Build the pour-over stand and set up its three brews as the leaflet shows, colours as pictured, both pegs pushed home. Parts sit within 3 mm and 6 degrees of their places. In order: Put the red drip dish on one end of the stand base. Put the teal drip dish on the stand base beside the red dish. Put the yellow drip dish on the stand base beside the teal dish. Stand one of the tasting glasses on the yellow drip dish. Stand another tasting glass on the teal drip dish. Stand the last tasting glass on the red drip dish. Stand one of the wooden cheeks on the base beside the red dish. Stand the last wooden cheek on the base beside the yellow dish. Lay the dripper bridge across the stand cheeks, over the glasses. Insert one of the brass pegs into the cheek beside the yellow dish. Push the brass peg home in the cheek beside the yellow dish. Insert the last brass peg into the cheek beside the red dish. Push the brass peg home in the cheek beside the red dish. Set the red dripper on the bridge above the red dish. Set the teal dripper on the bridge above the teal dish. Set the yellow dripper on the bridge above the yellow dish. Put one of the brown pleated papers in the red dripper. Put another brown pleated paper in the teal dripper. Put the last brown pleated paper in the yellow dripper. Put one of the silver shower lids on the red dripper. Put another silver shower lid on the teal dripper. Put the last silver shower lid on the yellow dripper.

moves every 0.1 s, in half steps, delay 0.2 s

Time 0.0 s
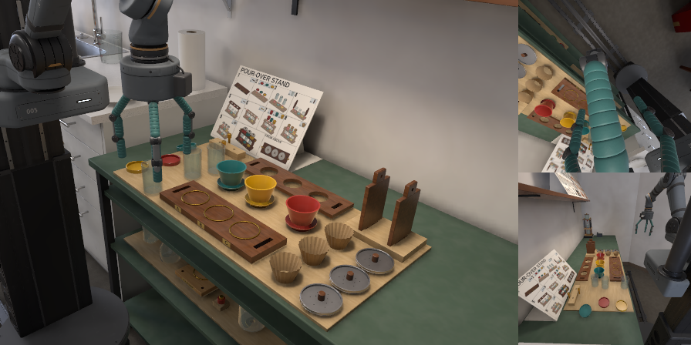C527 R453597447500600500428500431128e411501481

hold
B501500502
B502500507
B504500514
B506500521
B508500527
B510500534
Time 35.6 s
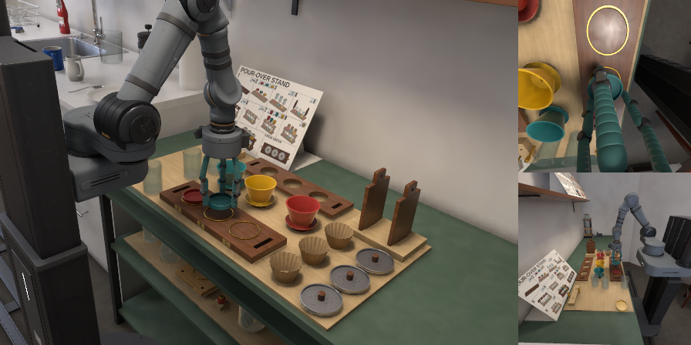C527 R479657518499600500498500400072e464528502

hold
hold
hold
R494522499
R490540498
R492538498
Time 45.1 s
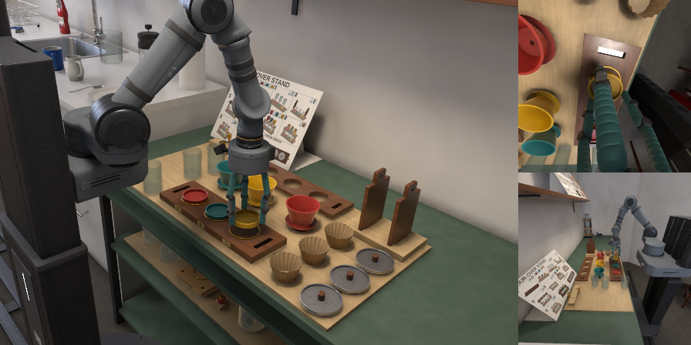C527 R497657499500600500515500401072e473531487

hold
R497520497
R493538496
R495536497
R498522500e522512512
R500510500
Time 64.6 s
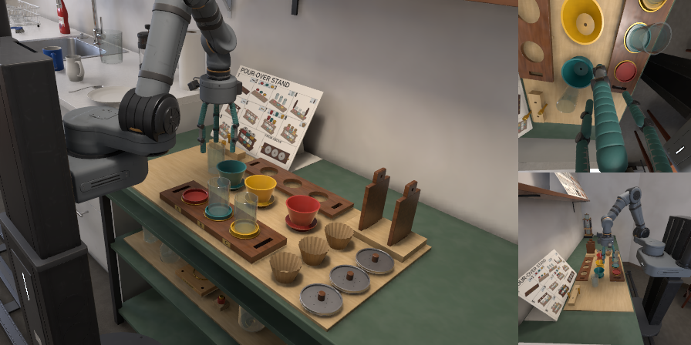C527 R473634556499600499515499401080e456522512

R489504613e504532577
R490506609
R491518588
R494528566
R497530536
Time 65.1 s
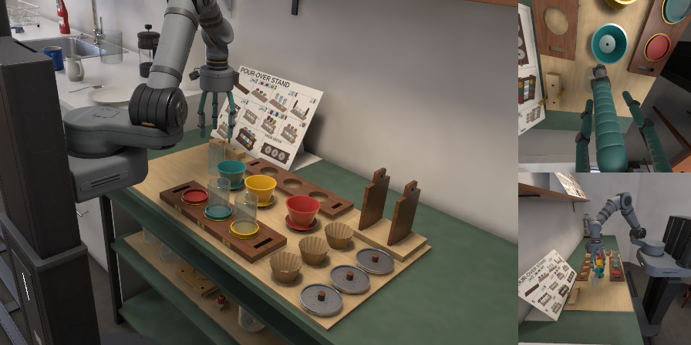C527 R470635585499600499515499401080e458530535

R500526510
R500518498
R500512498
hold
R500504500
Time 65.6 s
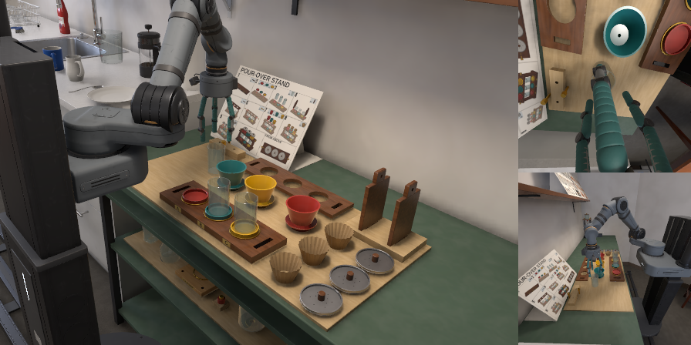C527 R469641592499600500515500401080e458536544

hold
hold
hold
R502520499
R503540497
R503548497
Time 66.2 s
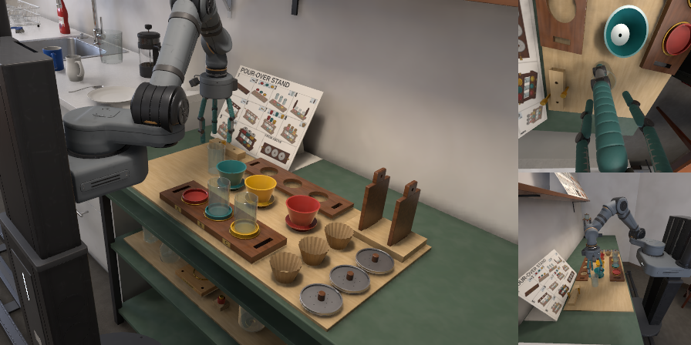C527 R469643592499600500515500401080e458536544

R502544500500500500470
R500540500
R500532500
R500518500
R500506500
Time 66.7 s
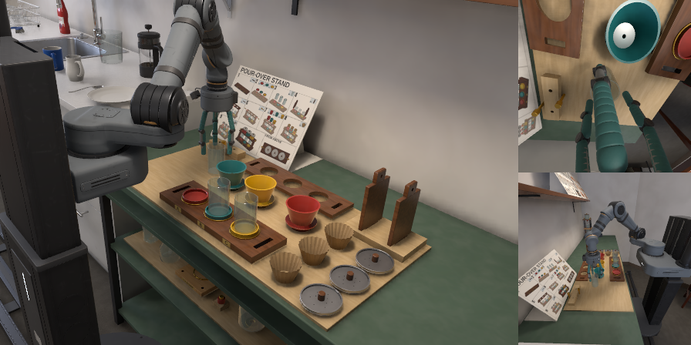C527 R470654591499600500515500401080e460542549

hold
hold
hold
hold
hold
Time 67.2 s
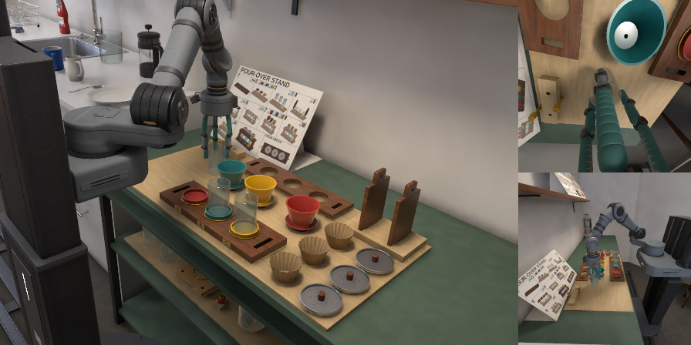C527 R470656591499600500515500401057e460543549

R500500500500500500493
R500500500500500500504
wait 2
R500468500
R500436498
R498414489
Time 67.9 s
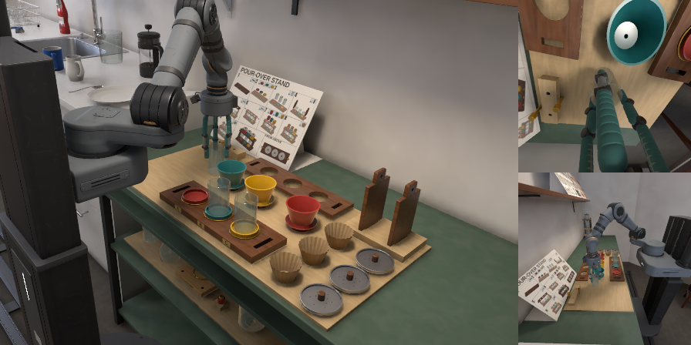C527 R470656591499600500515500401056e460543549

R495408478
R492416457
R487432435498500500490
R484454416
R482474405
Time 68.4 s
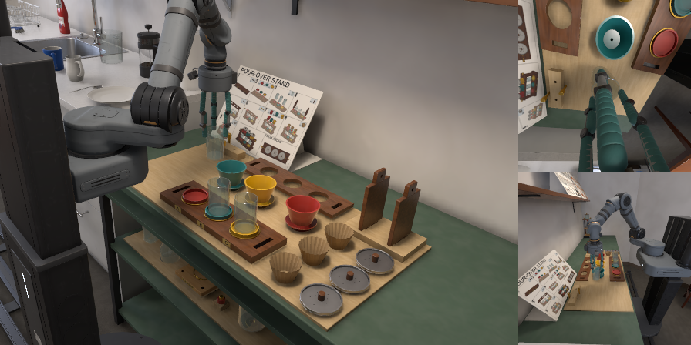C527 R469634585500600501515501401058e457530538

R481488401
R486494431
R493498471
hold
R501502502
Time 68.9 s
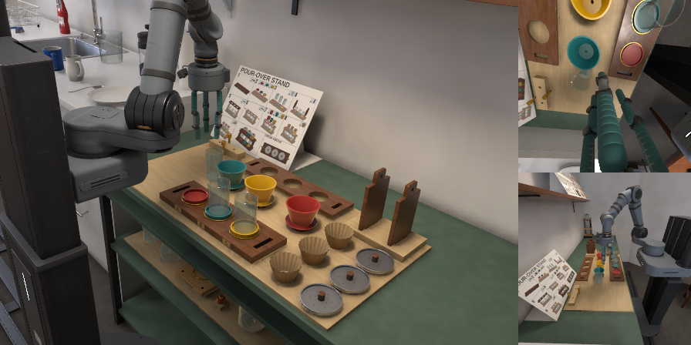C527 R465628563500600501515501401047e453521517

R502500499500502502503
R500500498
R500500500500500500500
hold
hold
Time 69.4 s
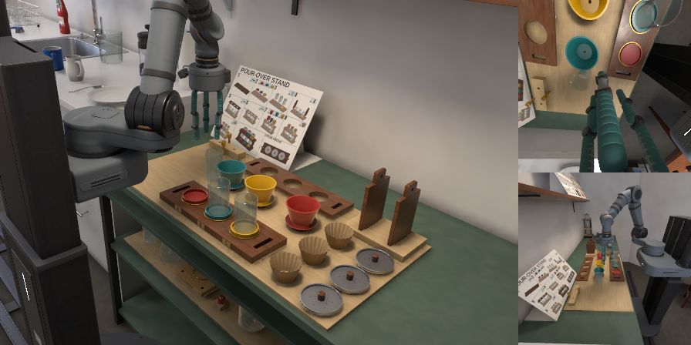C527 R465628563499600500514501401050e453521517

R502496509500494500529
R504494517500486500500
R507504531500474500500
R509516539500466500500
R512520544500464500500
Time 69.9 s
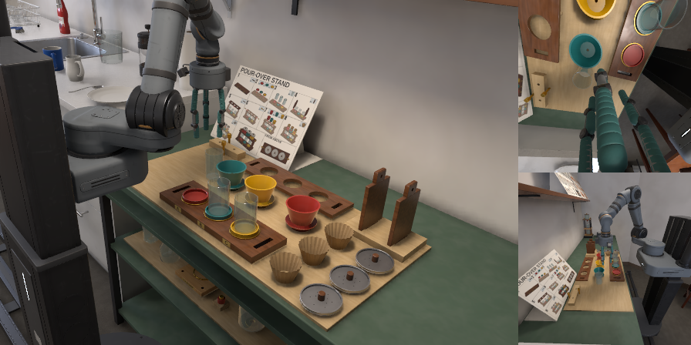C527 R465628566499600500522500402065e453521518

R512522542500466500500
R510522542500464498500
R509522539502466499500
R507526531502474499500
R505534522502482500500
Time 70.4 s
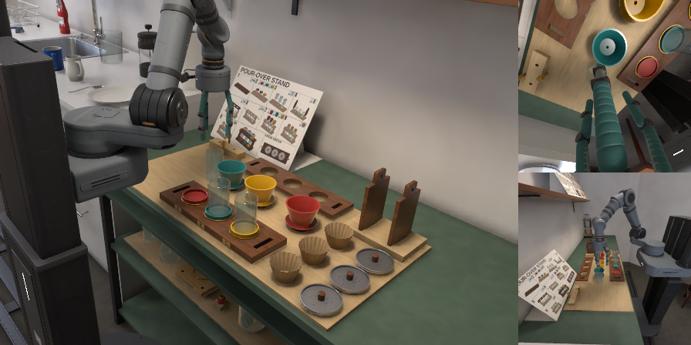C527 R468633578499600500553500415079e456526530

R503534511
R501528502
R498518500
R500510500
R502506500
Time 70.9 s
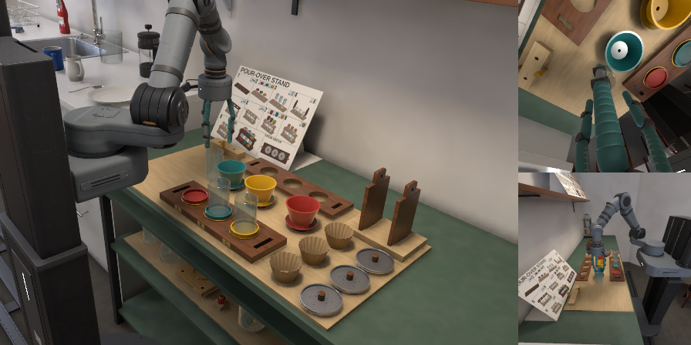C527 R469641581499600500562501422079e458530537

hold
hold
hold
R500522498
R500542498
R500550500
